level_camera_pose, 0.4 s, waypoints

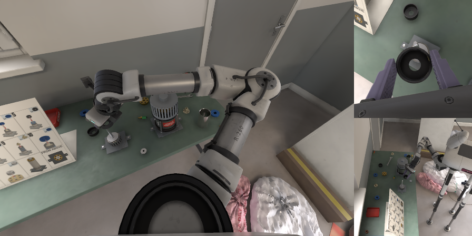R -268 383 305, -51 83 23, 41 -1 91, 50. Base. Camera 597, 0 77 63, 100 0 0
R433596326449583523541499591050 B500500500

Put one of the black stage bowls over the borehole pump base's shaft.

R425598331452585521541500591041
